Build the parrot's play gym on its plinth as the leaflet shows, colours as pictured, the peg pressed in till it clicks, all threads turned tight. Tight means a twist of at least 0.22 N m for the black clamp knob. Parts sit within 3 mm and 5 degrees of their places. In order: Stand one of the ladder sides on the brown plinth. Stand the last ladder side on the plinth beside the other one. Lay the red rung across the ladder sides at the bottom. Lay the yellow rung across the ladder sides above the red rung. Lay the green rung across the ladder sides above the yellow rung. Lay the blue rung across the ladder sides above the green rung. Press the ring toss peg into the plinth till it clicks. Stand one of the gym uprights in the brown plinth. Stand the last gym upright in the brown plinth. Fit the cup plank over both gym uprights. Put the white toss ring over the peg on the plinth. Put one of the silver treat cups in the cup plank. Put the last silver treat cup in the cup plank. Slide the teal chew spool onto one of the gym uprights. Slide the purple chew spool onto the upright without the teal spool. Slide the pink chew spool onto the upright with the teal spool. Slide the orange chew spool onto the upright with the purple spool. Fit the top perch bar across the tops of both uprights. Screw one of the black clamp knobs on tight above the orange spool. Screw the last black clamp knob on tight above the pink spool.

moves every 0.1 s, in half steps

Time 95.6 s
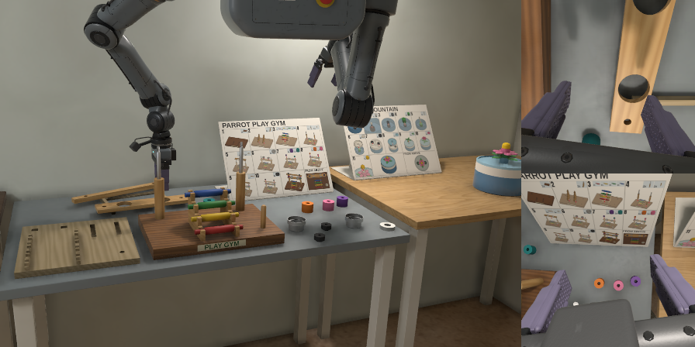C516 R555552696472587541583500556094e565557601 L424636660500600500465500594082e396509620

L417536519500488500500
L438528512500492500500
L468516509501494502500
L488506503
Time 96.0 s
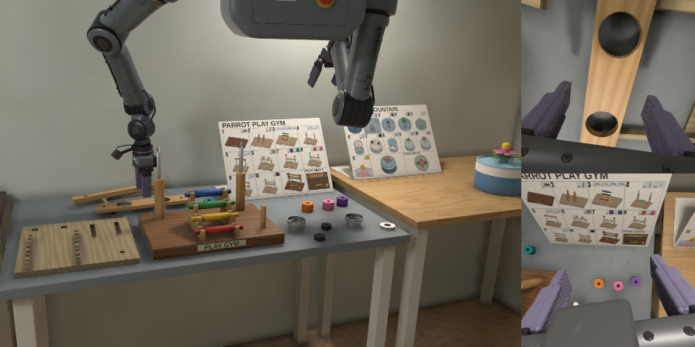C516 R555552696472587541583500556094e565557601 L408643663500600500457500590082e398513620

hold
hold
L499500498
hold
hold
